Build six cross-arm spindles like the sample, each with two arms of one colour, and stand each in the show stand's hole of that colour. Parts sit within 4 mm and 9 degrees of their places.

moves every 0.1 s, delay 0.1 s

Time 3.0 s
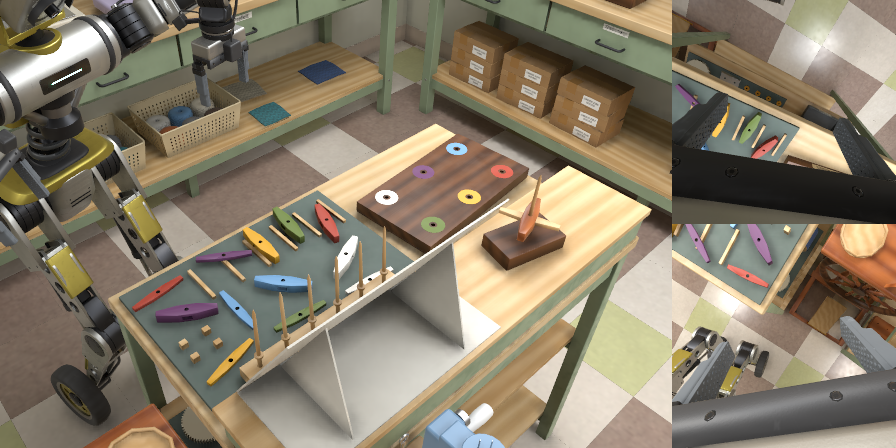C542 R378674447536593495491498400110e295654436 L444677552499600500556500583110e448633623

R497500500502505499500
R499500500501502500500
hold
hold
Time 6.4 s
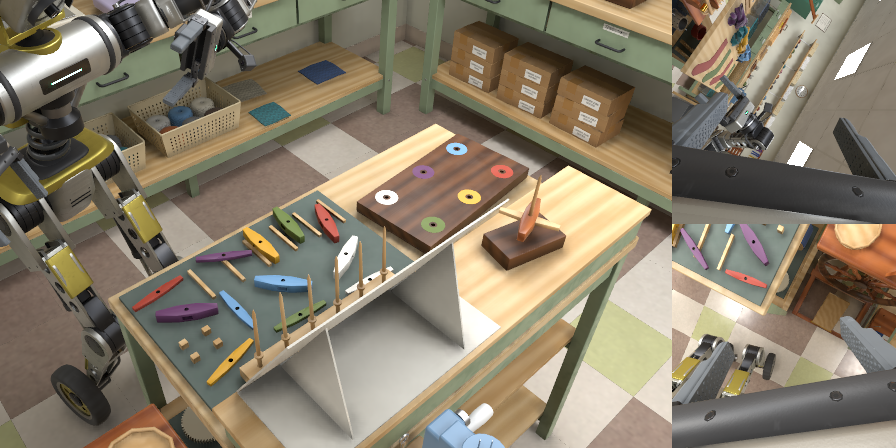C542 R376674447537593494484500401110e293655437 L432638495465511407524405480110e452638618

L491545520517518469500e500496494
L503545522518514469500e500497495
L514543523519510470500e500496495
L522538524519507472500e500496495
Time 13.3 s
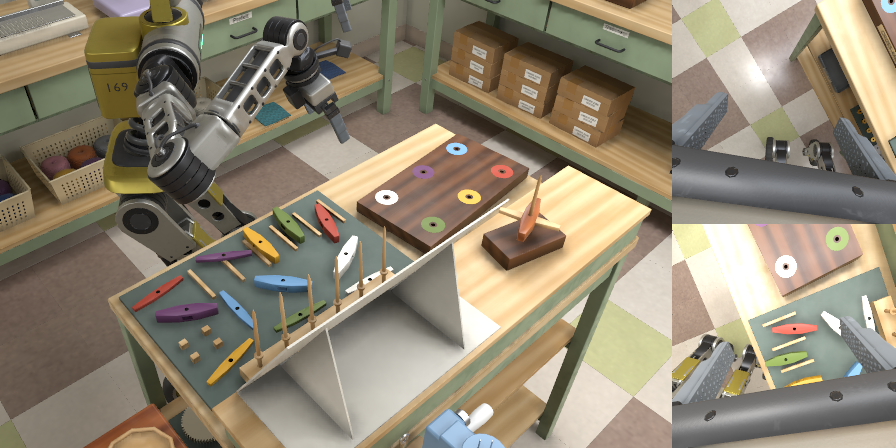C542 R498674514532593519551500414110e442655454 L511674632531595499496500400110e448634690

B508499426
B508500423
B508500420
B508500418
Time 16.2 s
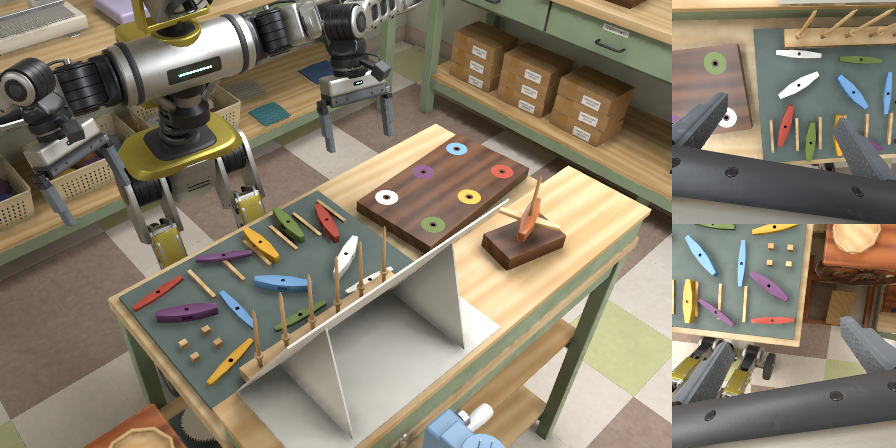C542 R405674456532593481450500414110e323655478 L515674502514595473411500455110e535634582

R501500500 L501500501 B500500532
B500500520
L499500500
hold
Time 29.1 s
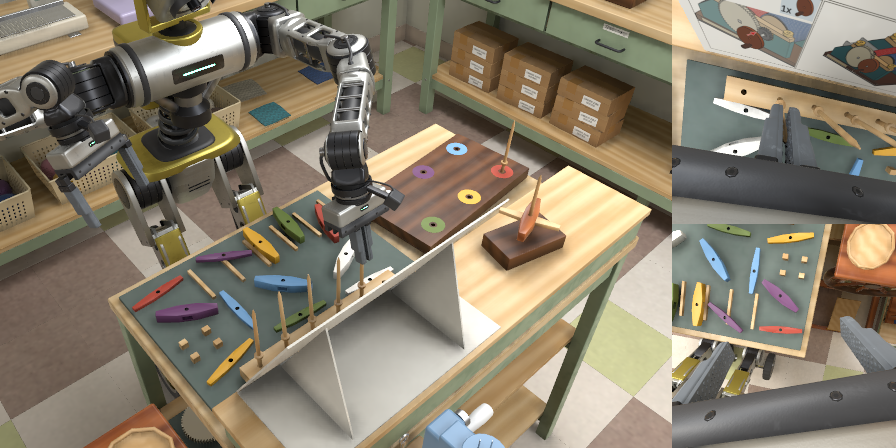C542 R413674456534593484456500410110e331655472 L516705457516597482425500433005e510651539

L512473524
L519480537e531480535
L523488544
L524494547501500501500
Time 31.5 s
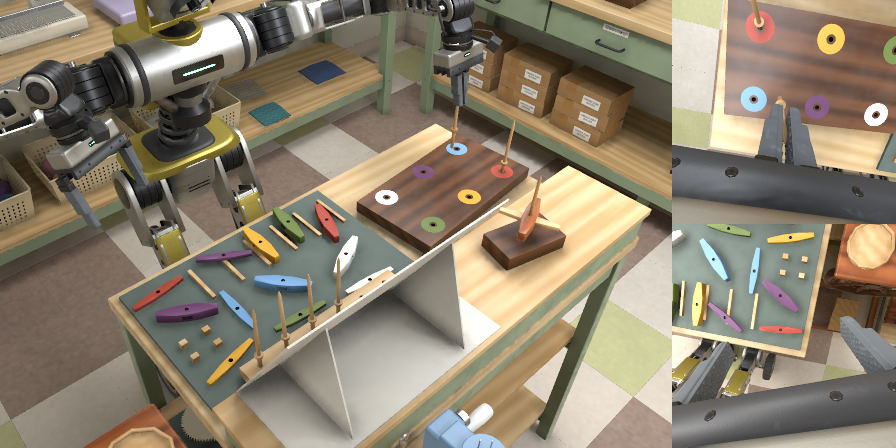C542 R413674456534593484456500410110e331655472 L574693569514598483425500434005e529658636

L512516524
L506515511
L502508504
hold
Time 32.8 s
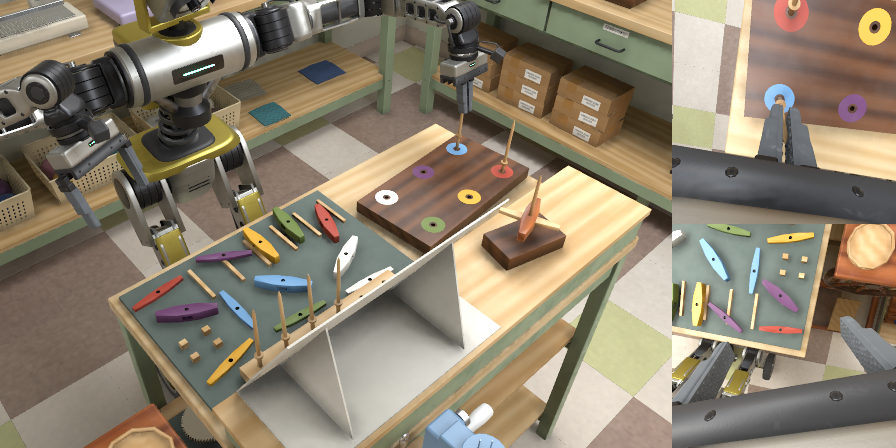C542 R413674456534593484456500410110e331655472 L578706579513598484425500434005e526662642

hold
hold
hold
L500500500500500500525
hold
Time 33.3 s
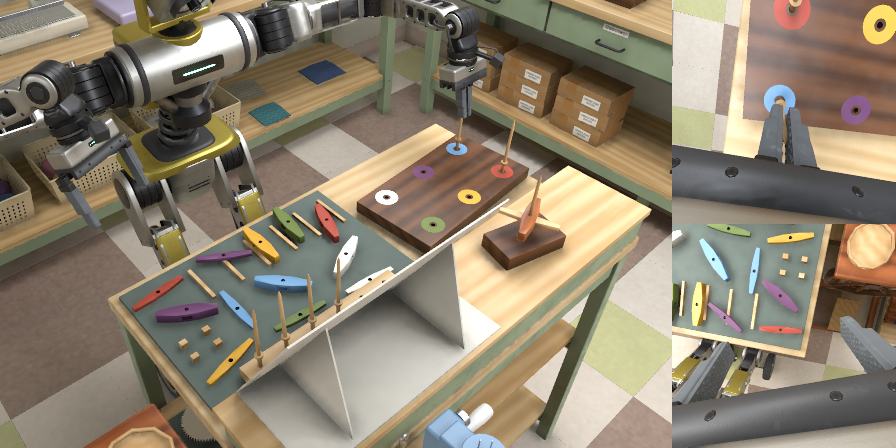C542 R413674456534593484456500410110e331655472 L578708579513598484425500434005e525663642

hold
hold
L500492500
L500478500
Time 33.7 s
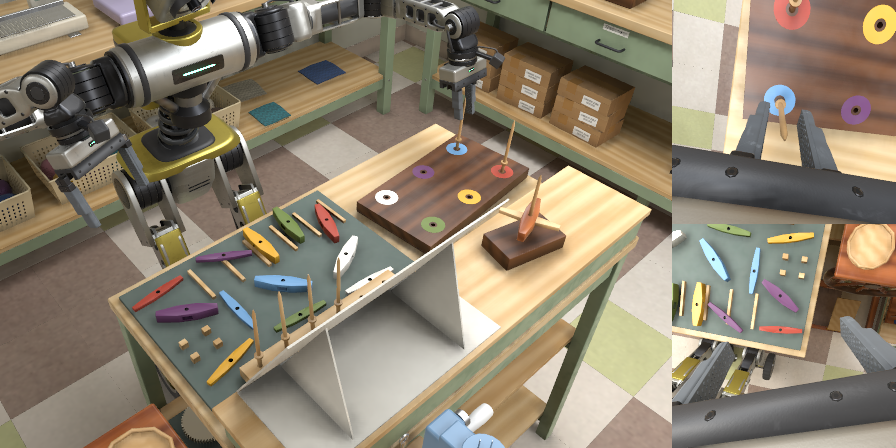C542 R413674456534593484456500410110e331655472 L578707579513598484425500434030e525663642

L498466496
L495460490
L489465479499500500500
L480479465499500499500
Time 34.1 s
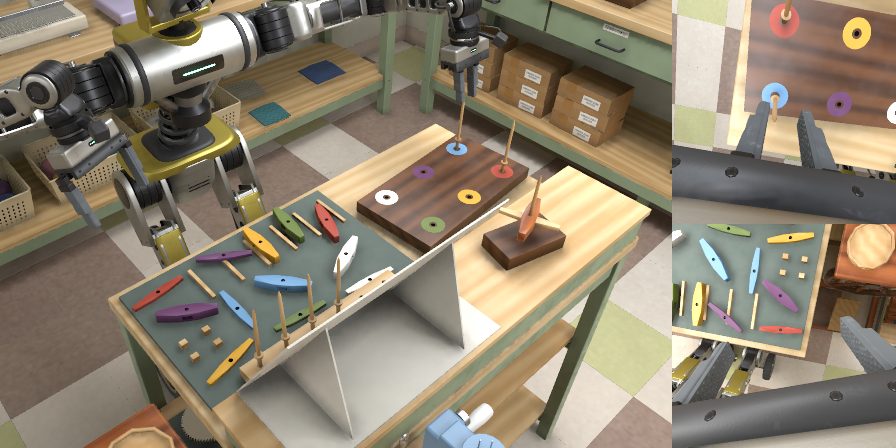C542 R413674456534593483456500410110e331655472 L577693576514598484425499434030e527661640

L475490456499500499500e509487482
L474496452498500498500e510484479
L474497452
L473499453498500499500
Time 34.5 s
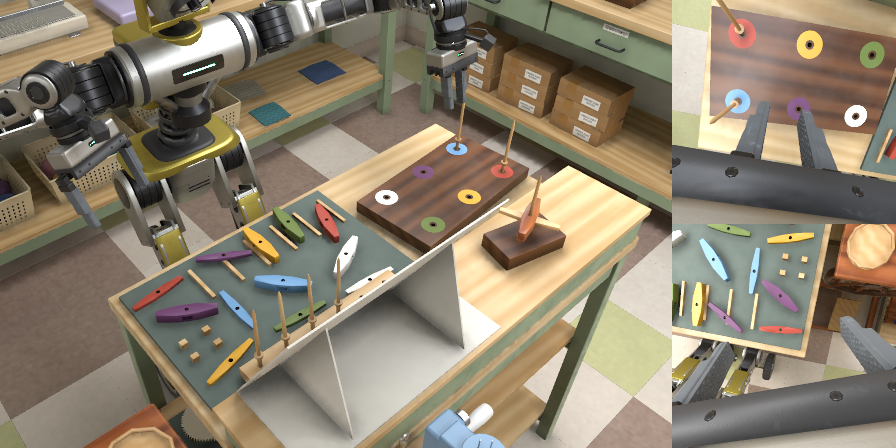C542 R413674456534593483456500410110e331655472 L566689557516597482425500434030e531655632

L473500453498500499500
L473500453498500499500
L473499452498500499500e507483465
L474499452498500498500
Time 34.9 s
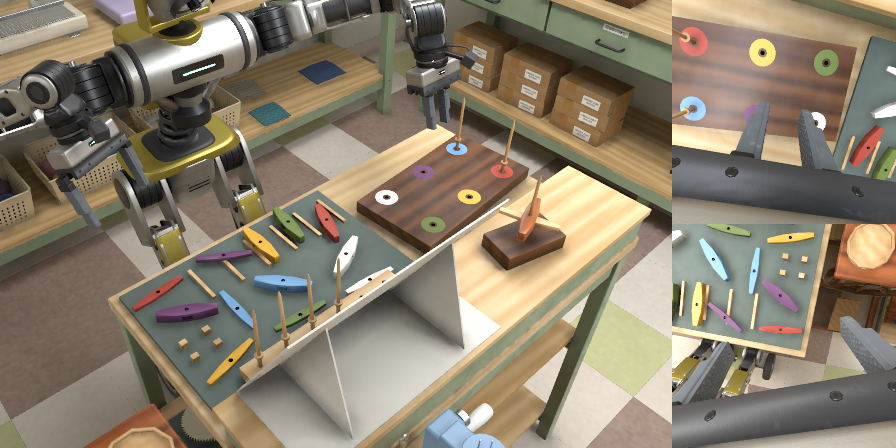C542 R413674456533593483456500410110e331655472 L555688536517596480425500434030e536650620

L474499453498500498500
L473500453498500499500
L474499453498500499500
L474499452498500498500
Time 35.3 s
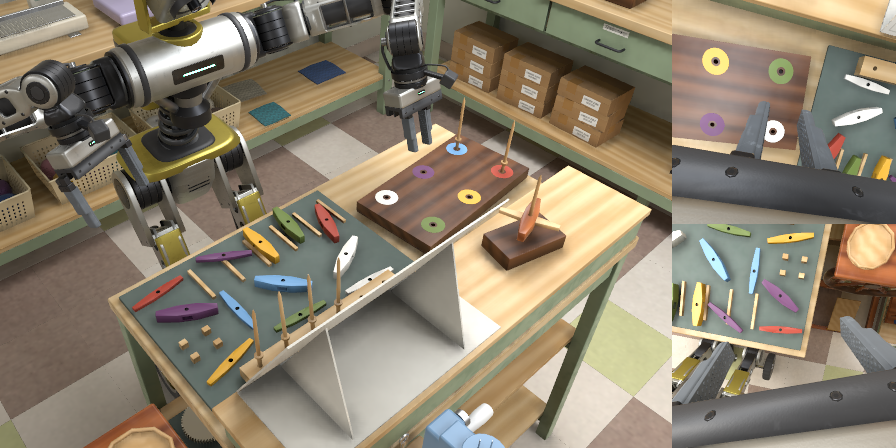C542 R413674456534593483456500410110e331655472 L544688516520596478425500433030e537643602

L473499452498500498500e493489455
L473499453498501499500e490490455
L474499453498501499500e487493456
L474499453498500498500e483495455
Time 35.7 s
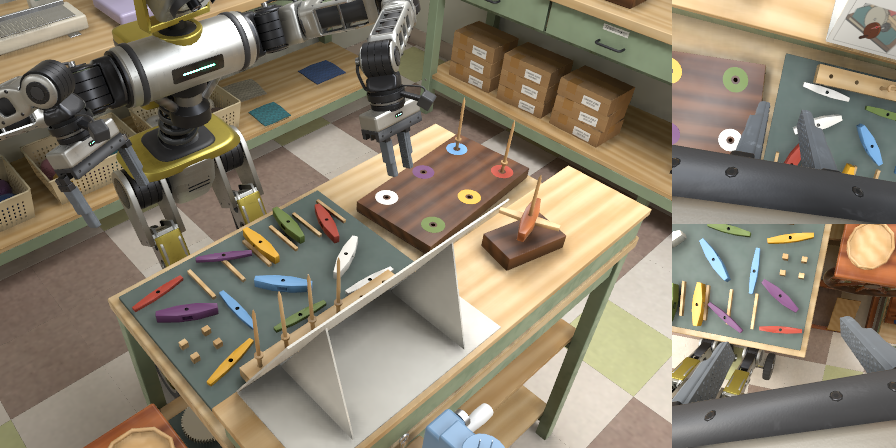C542 R413674456533593483456500410110e331655472 L532688495521595476425500434030e535639582

L473499452498500498500e480497455
L473499452497500498500e477498456
L474500453
L474500453498500499500
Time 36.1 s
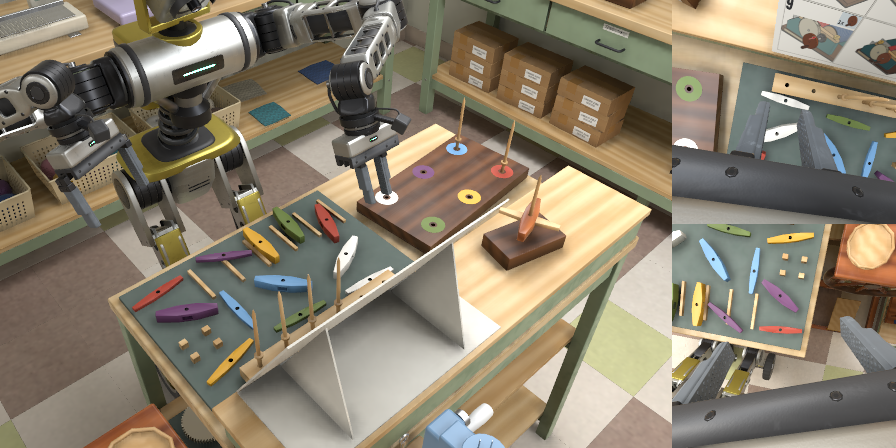C542 R413674456533593483456500410110e331655472 L521687475524593473425500434030e526637562

L474501453498500498500
L474503453498500498500
L476509457498501498500
L480517464
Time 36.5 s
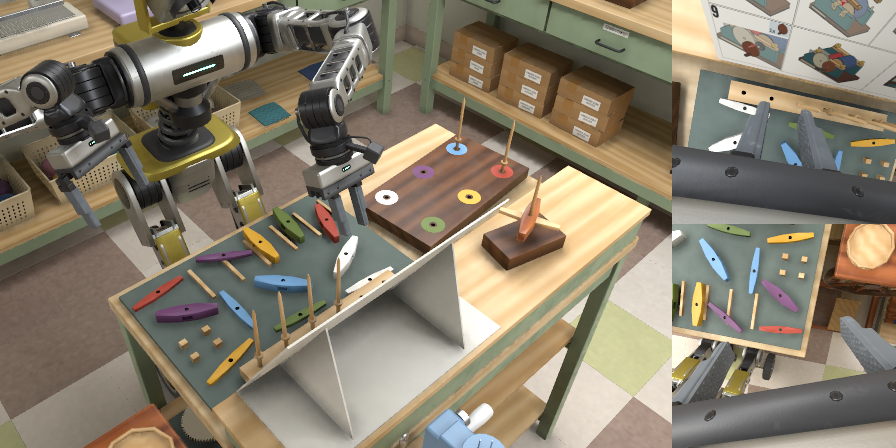C542 R413674456533593483456500410110e331655472 L510688455526592471425500433030e511640543

L487525476498500499500
L495531489
L501533498
L502531501
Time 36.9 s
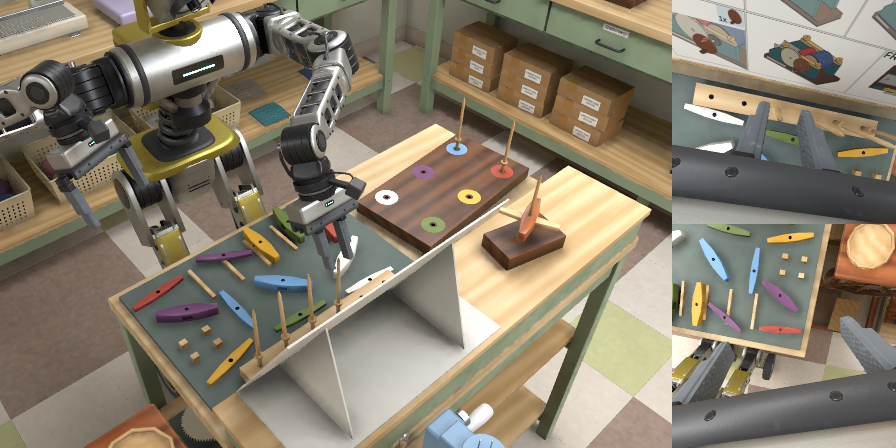C542 R413674456534593483456500410110e331655472 L505700446527591470425500434030e501647534

L501522500
L500511500
hold
hold
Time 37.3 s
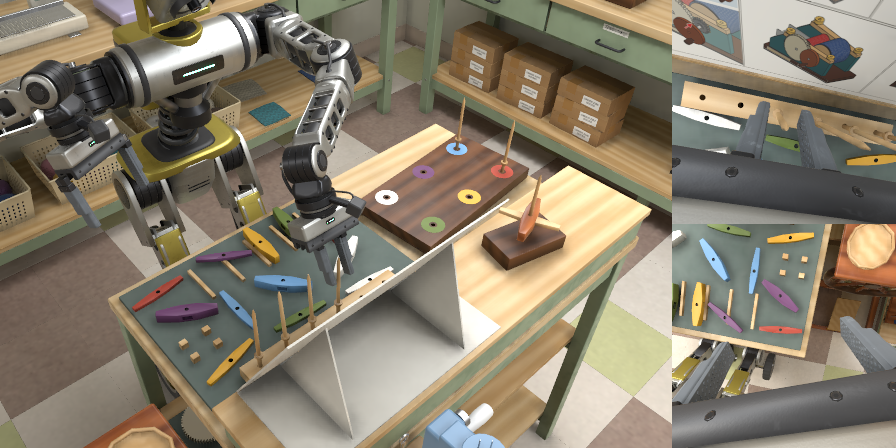C542 R413674456534593484456500410110e331655472 L505708446527591469425500434030e503651534

hold
L500499500500500500470
hold
L500500500
hold
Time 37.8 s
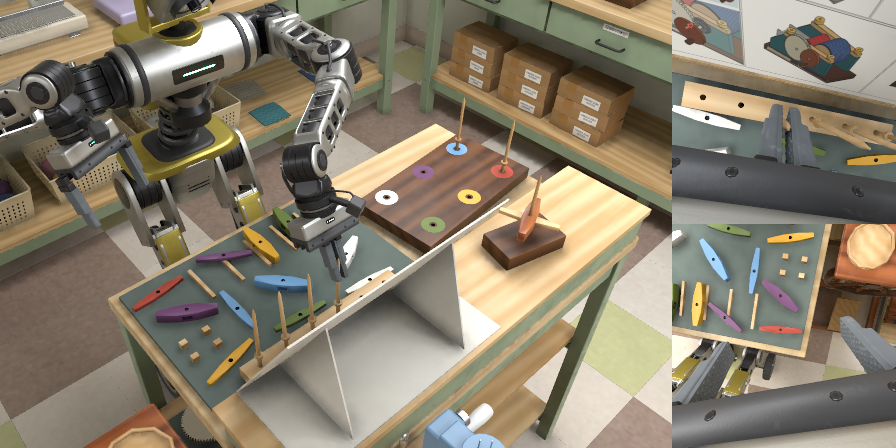C542 R413674456534593484456500410110e331655472 L505707446527591469425500434005e503651534

L500492500
L500478500
L505471510
L513474527
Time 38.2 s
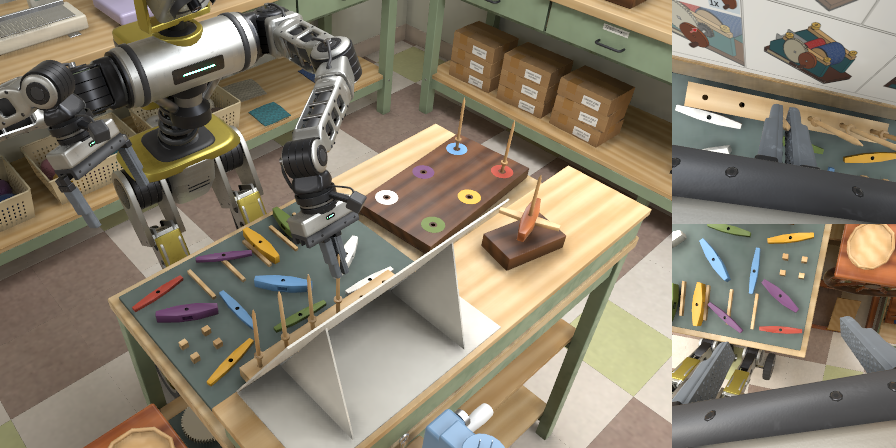C542 R413674456534593484456500410110e331655472 L505703446527591469425500434005e502649534

L520481541
L523488548
L523494550
L523498550e533490546
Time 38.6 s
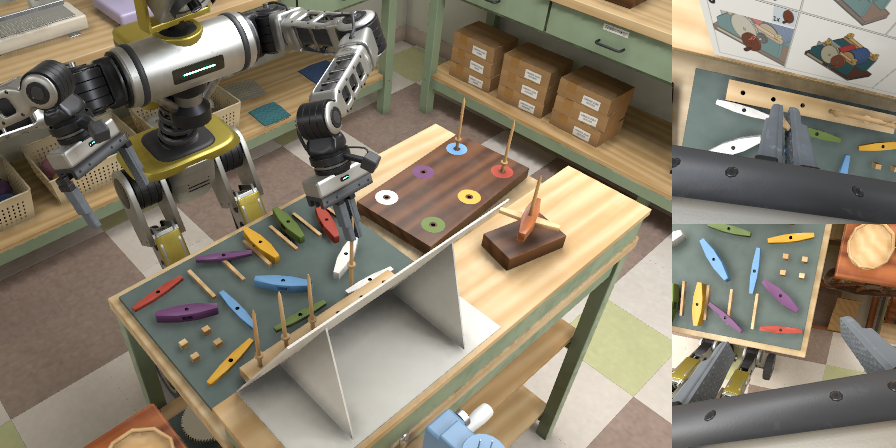C542 R413674456534593484456500410110e331655472 L512694461527591469425500434005e517641548

L524499550e528492547
L524499551
L524500551
L524500551
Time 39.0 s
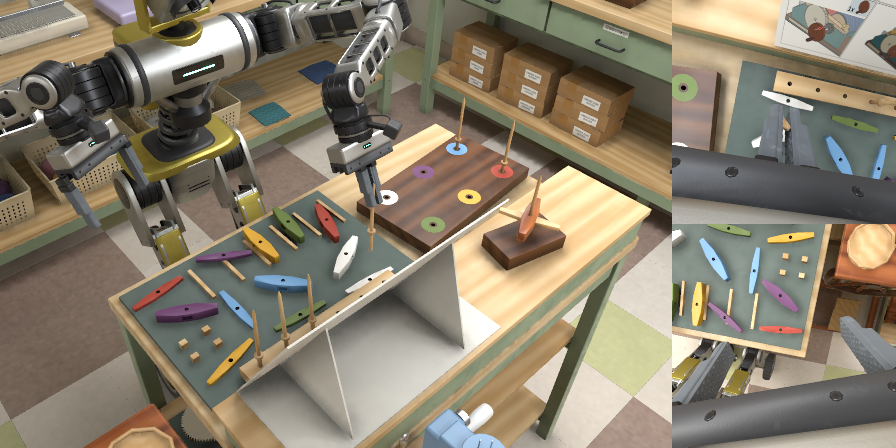C542 R413674456534593484456500410110e331655472 L522693483527591469425499434005e530638568

L524500551
L523500551
L524499550
L524499550e503509554
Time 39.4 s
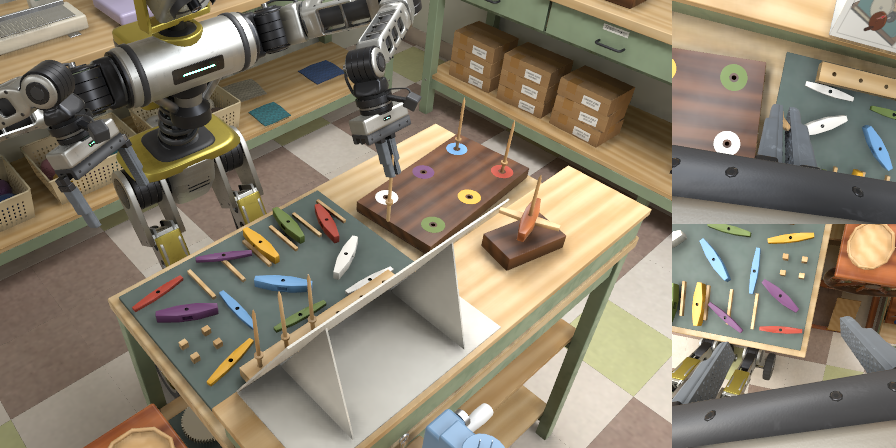C542 R413674456534593484456500410110e331655472 L532693505527591469425499434005e536641591

L524499550
L523499550
L523500550
L523500550
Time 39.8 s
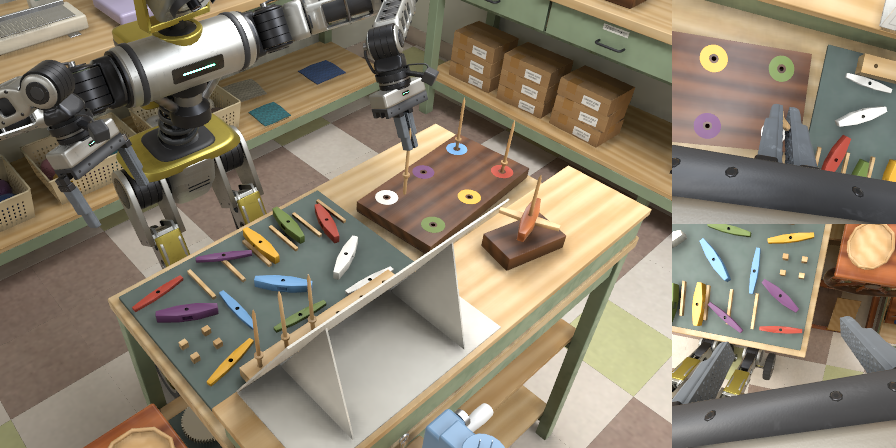C542 R413674456534593484456500410110e330655472 L542692526527591469425499434005e536647615

L523502550
L523505549
L519510540
L513516526
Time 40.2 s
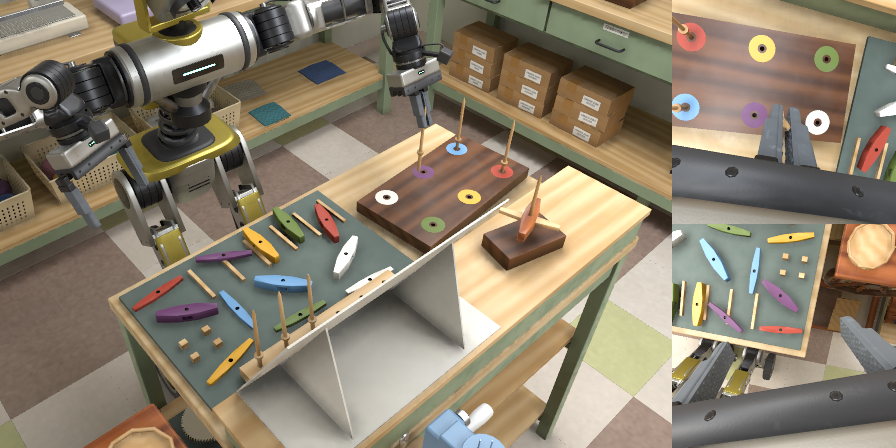C542 R413674456534593484456500410110e330655472 L552693548527591469425499434005e530657635

L506515513
L502508505
hold
hold
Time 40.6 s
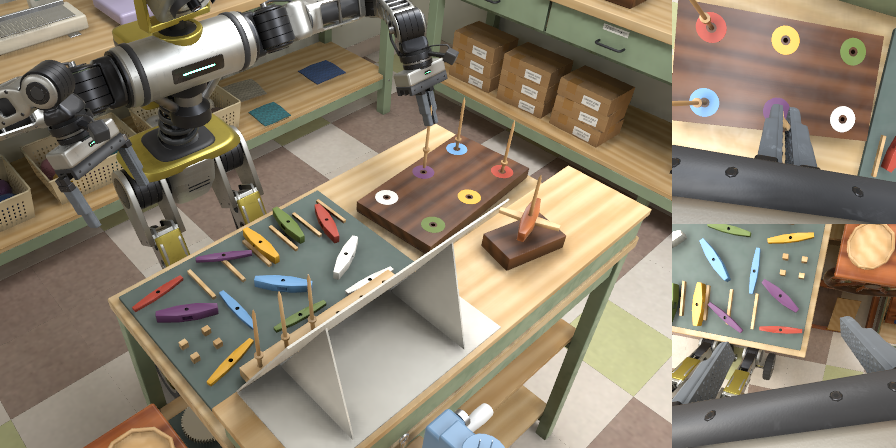C542 R413674456534593484456500410110e330655472 L555698555527591469425500434005e526662641

R512503492499502499460 L500504500
R525505483498505498460 L500508500
R535508476498507497460 L500511499
R541509473498508496460 L500511499
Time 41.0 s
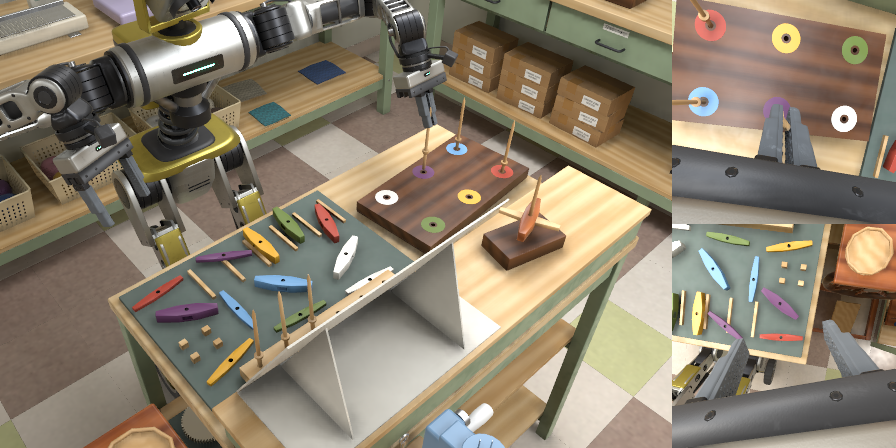C542 R418675453534592481453499412070e334654469 L555700555527591469425500434005e526662642

R544510470497508496500 L500515500
R545510469497508496500 L500517501
R545509470497508496500e536492485 L500512500
R545509470496509496500 L500504500
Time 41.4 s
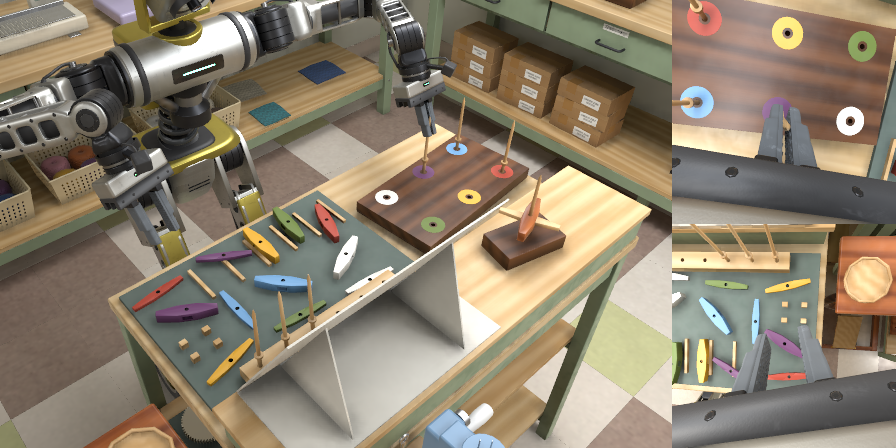C542 R437679440536590474443500418030e348651461 L555706555527591469425500434005e525663642

R545509469496509496500
R544511469497509496500
R544513470497509496500
R542515471496508496500
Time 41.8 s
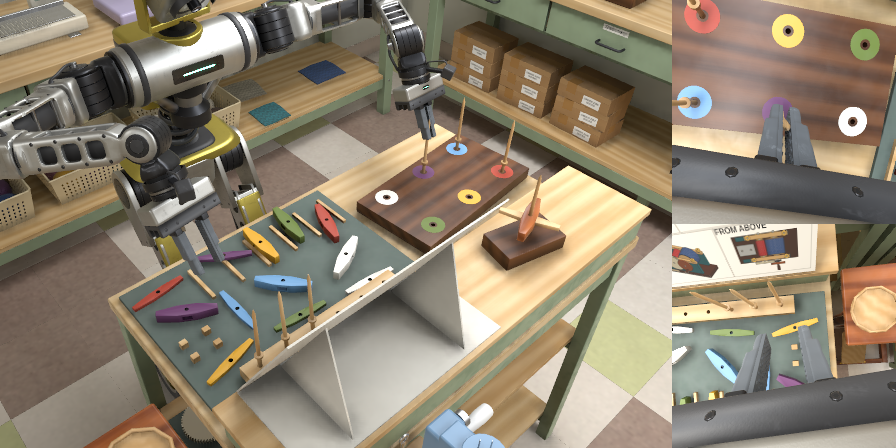C542 R456684427537587466433499426030e365649456 L555707555527591469425500434005e525663642

R535521476497506496500
R526527482498505497500
R514532490498503498500
R505534496e502510499
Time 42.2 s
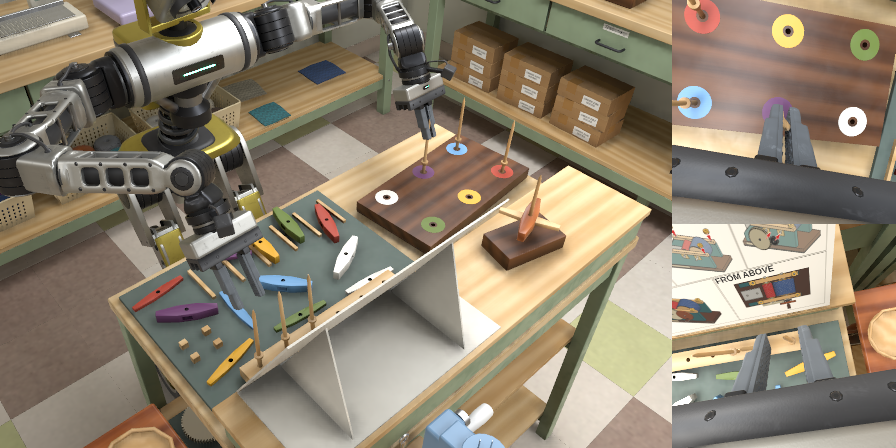C542 R471693417537584459426500433030e380653454 L555707555527591469425500434005e525663642

R500532499e499509499
R499526500
R500516501
R500506500
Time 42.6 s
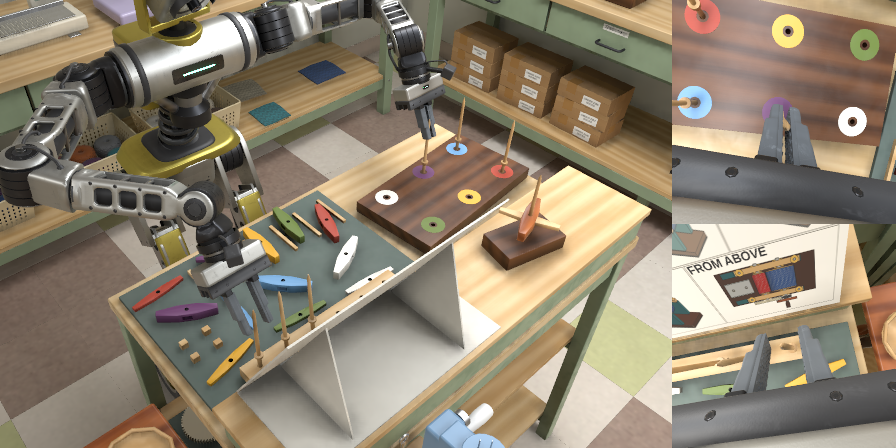C542 R472706416537583458425500433030e381657454 L555707555527591469425500434005e525663642

hold
hold
R500500500500500500470 L500500500500500500525
hold
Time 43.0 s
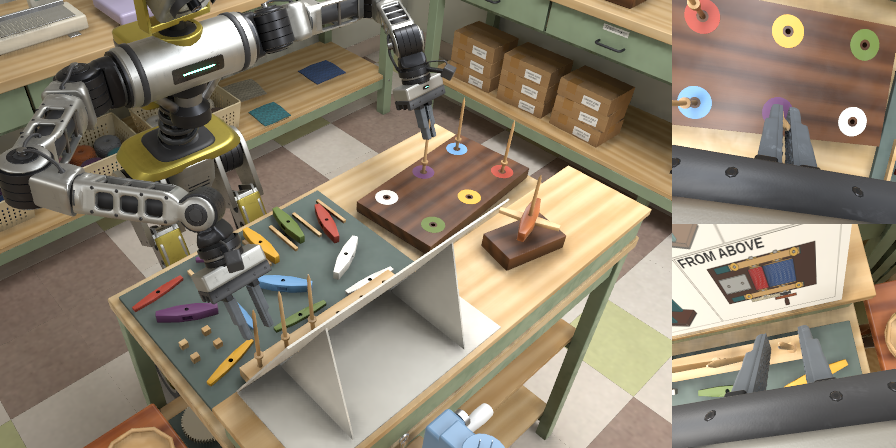C542 R472707416537583458425500433030e381658454 L555707555527591469425500434005e525663642

hold
hold
R500497500 L500498500
R500485500 L500488500
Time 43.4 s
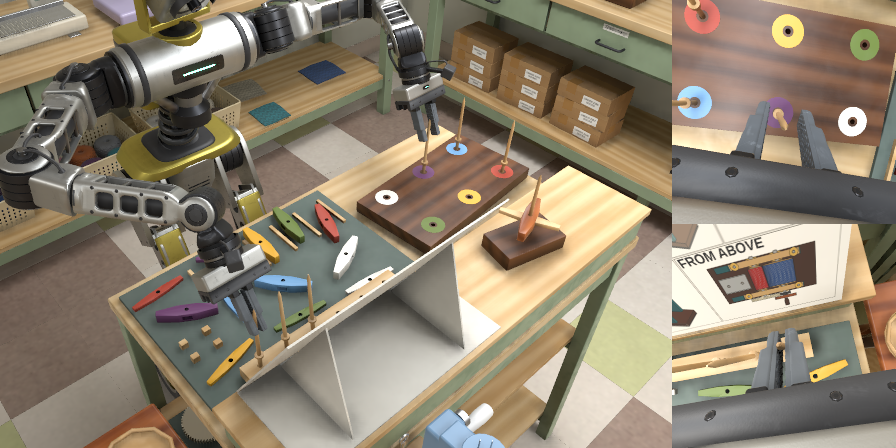C542 R472707416537583458425500433005e381658454 L555707555527591469425500434030e525663642

R501473503 L500476500
R507471518501496500500 L500465500
R514476535501491500500 L500461500
R517485546500489500500 L500465500
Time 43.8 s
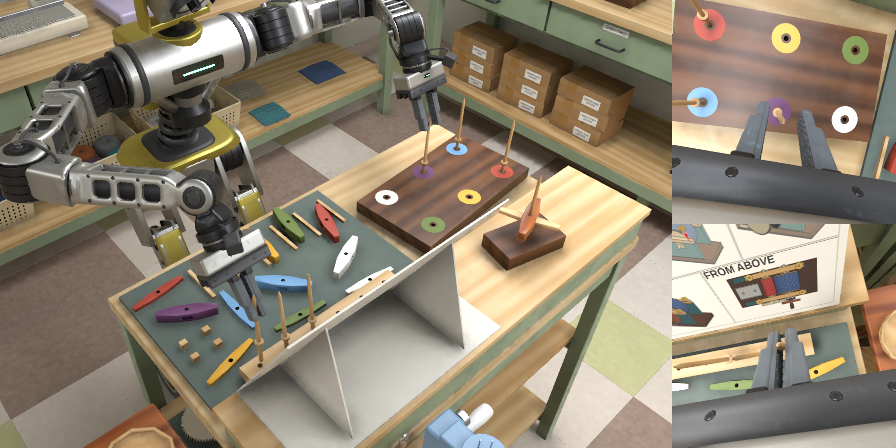C542 R473698419538583459427500432005e381654454 L555698555527591469425500434030e526662641

R518492551500488500500 L500473500
R519497553500487500500 L500485500
R520498553500487500500e514493502
R520498552500487500500
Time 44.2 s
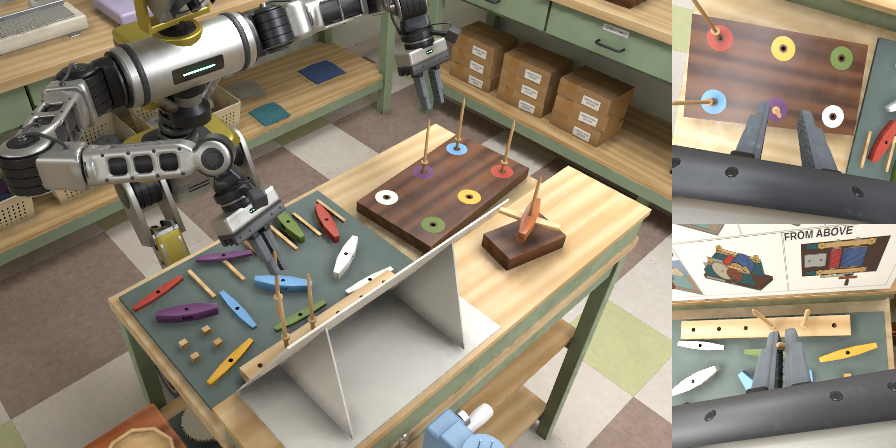C542 R481694440545583466440500420005e384652454 L555686555527591469425500434030e528660639

R520498552500488500500
R521500552501488500500
R522499551501487500500 L500500500
R524499551500487500500
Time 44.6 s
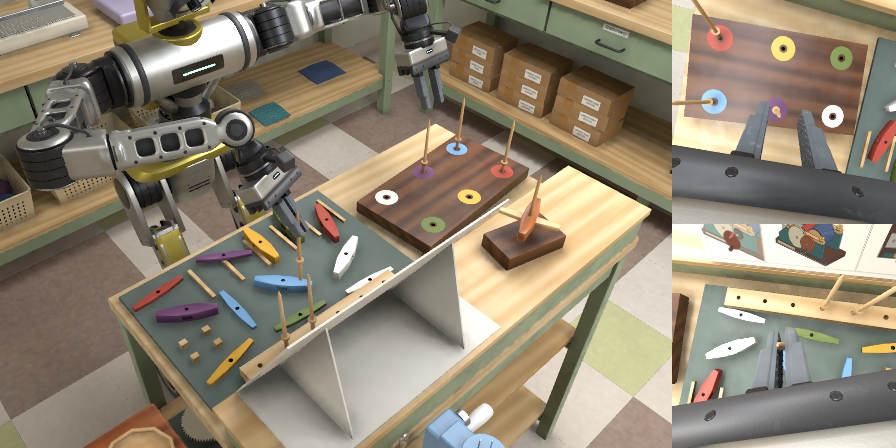C542 R489693463550583475456500410005e393650456 L555686555527591469425500434030e528660639

R525499550500487499500
R527499549500487499500e532495512
R528498548500487500500
R530498548500487500500
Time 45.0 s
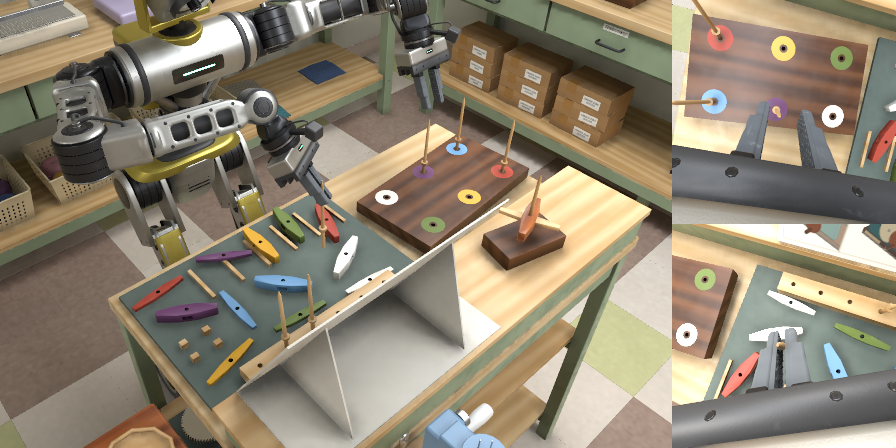C542 R500693484555583485474500404005e406649460 L555686555527591469425500434030e528660639

R531498547500487499500
R532499545500487499500
R532499545500488500500
R532499545501488500500
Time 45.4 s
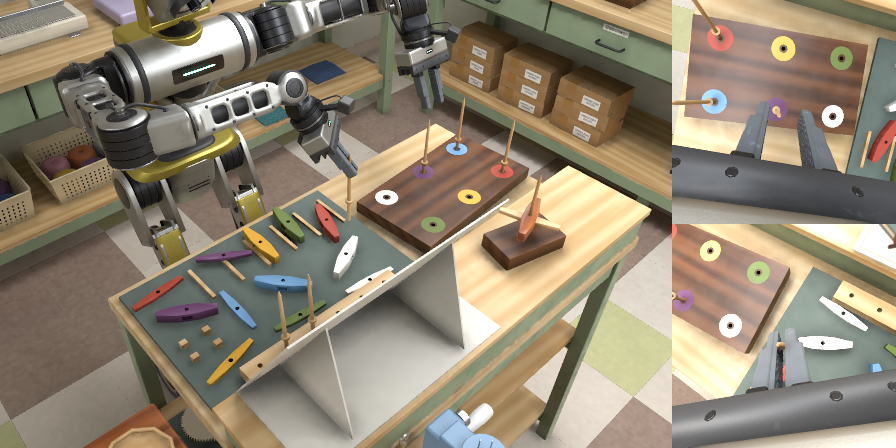C542 R513692505556582496493500400005e421649468 L555686555527591469425500434030e528660639

R532500545501487499500
R532503544500487499500
R530507541500488499500
R522512530500492499500
